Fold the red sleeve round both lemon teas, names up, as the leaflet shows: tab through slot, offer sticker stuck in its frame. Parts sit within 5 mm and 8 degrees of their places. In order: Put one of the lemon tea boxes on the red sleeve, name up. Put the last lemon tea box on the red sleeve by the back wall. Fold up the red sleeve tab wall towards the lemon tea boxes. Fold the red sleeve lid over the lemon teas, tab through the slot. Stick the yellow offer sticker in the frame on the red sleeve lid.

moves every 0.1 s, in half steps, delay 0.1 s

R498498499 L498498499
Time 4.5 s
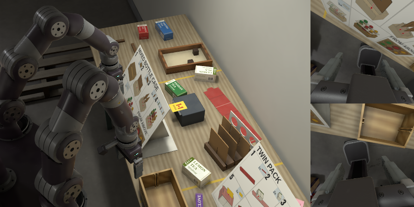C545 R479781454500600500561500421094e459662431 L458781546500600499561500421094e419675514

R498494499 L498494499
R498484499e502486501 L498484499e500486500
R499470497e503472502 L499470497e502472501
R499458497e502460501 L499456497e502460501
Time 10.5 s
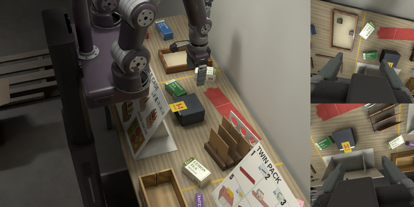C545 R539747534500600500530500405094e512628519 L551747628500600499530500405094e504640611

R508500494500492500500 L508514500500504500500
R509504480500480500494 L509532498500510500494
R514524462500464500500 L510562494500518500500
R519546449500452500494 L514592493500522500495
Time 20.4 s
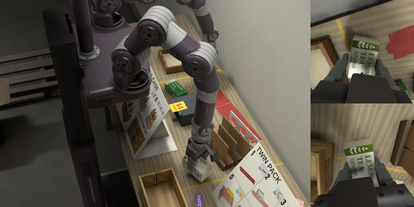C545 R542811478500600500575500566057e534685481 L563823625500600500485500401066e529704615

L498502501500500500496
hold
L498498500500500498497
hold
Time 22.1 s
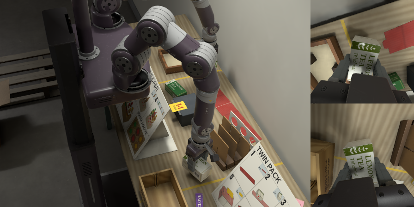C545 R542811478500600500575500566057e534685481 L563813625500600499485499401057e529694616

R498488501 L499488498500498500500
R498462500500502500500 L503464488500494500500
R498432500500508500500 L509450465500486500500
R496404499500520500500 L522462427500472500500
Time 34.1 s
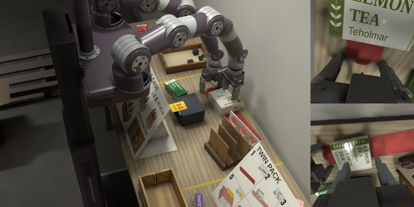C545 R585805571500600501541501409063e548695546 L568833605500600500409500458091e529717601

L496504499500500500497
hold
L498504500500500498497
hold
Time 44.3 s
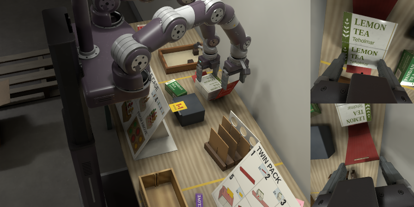C545 R585789572501600500589500545084e546681545 L563819611500600500411500454082e531699606

R487492526
R495496511
R500500502500500500500
hold
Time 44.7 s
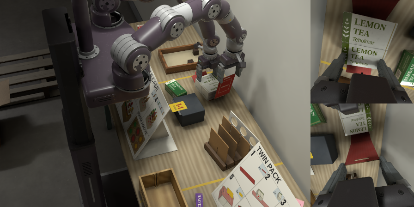C545 R582787577500600500589500545083e543680549 L563819611500600500411500454082e531699606

hold
R500498502500500500511
hold
hold
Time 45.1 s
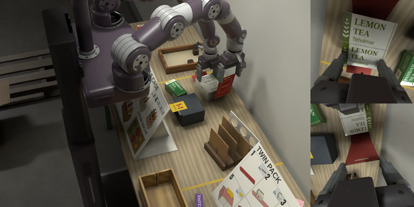C545 R582787578500600499589500545088e543680549 L563819611500600500411500454082e531699606

hold
R499502496 L496500501
R507512479 L492490506
R519524457 L488478516500500498480
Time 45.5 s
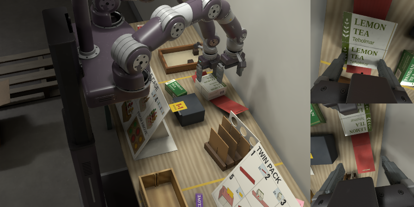C545 R582788578500600499589500545094e544680549 L563819611500600500411500454082e531699606

R529538435502500500500 L482480531
R535550420504500501500 L475492541498500500482
R537558417506500501500 L471504550496500499500
R538562421506500501500 L470508554495500497500
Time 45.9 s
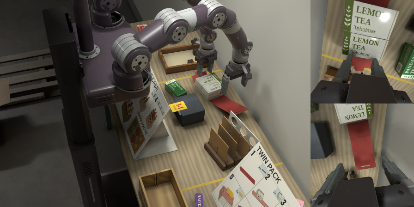C545 R588795566499600501589500545094e549686542 L559816617501600499411500454045e529695611

R535568426506500501500 L470516552493500496500
R532574430508500502488 L474524547489500495500
R525576442510500502500 L479532534487500493500
R517576457511502505474 L486536523487500493500
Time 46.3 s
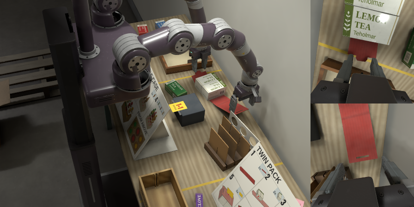C545 R596810550497600505589500546086e555700530 L554820628503600493411500454045e526698621

R508564475511502505500 L491538512489502493500
R500546494510500502500 L495534503491502494500
R496518509512500503500 L499528498493500496500
R491490518514500503500 L500520494495500497500
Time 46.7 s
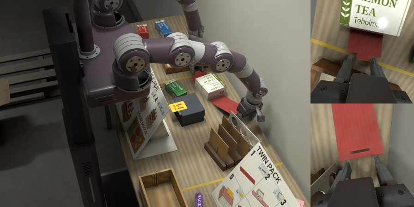C545 R599823545493599513589501545060e555717523 L552828631508599485411500454045e522706627

R485464525517500506500 L501510494
R482446531518500509500 L500502494
R478432538522500512500 L501498494
R474428545522500512500 L500498494
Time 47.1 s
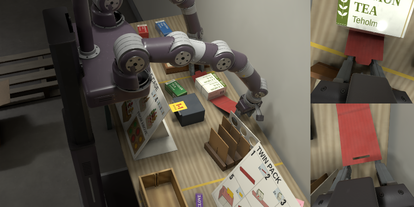C545 R596818550488596524589500545060e556713522 L553831630509598482411500454045e521710627

R470430552522500512500 L501498494
R469436558522500512500 L500496492496500499500
R465450565520500511500 L500490492493500496500
R459464572518500509500 L500486492489500493500e498492516
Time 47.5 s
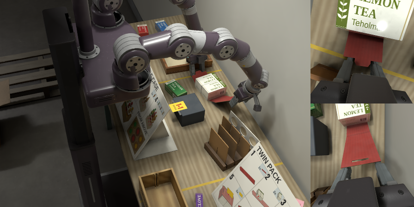C545 R591804560482591538589500545060e557701524 L553831629509598482411500454045e521710627

R456484578513500507500 L502486492487500493500
R455498581509498506500 L502488490487500495500
R457506580 L502488492487500495500
R458512576504500501500 L502488490489500493500
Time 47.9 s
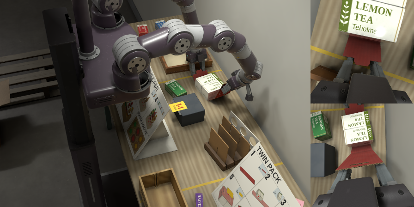C545 R583800576477586546589500545060e554699531 L554828627513596474411500454045e521709629

R462516569 L504486491489500493500
R466518562 L504486491491500494500
R470520552498500500500 L503490488491500496500
R477522544497500497500 L503492486491500496500
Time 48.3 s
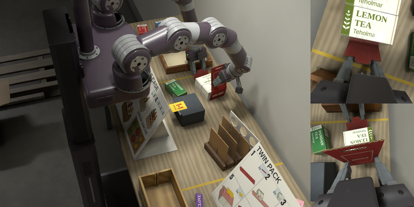C545 R575804591476585547589500545060e550703540 L555826626518593467411500454045e519708631

R481526534495500497500 L503494486493500496500
R483526525493500496500 L503494486493500496500
R488520516491500494500 L504496484493500496500
R491514510491500494500 L504496484495500497500
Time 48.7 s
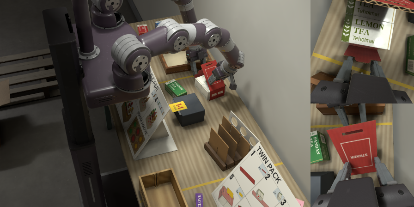C545 R571809599478588543589501545060e546708546 L556825624520590462411500454045e519709631

R494510507491500494500 L504496484495500497500
R497506503491500494500 L503496486495500497500
R498504501491500496500 L503498488495500497500
R498504500491500496500 L503498488495500497500
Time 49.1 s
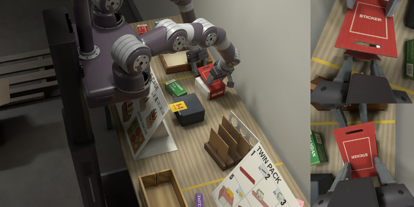C545 R570812601481591537589500546060e544709550 L557825621522588458411500454045e519710631

L502498492
L501498496498500500500
hold
hold
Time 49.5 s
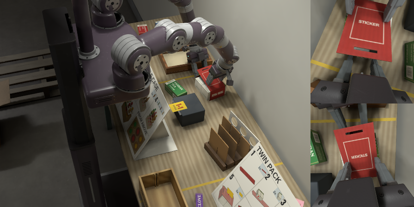C545 R570813601483593533589500546060e543710551 L558825620523587456411500454045e519711631

hold
hold
L500496494
R497500495
L500498494
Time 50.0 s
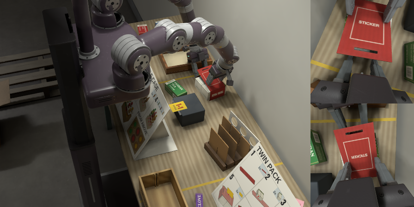C545 R570813601483593533589500546060e543710551 L558825620523587456411500454045e519711631

hold
R499498498 L499498498
hold
L499496496
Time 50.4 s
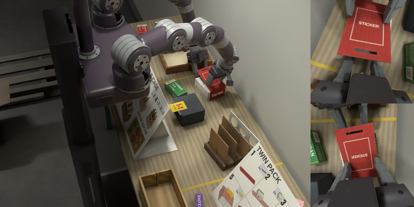C545 R570813601483593533589500546060e543709551 L558825620523587456411500454045e519711631

R497498497 L502496492
R497498497502502500500 L502496490
L502496492
hold
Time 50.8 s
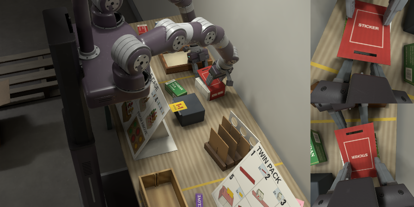C545 R570813601483593534589500545060e543709551 L559824619523587456411500454045e519711630

hold
L498498500
L495498503
R497500497 L495498505
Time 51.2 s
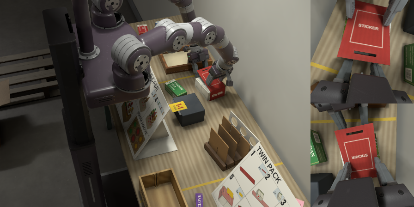C545 R570813601483593534589500545060e543709551 L559824619523587456411500454045e519711630

R497504497498500500500
R496506499497500497500 L498498500
R498506500495500497500
R499504498
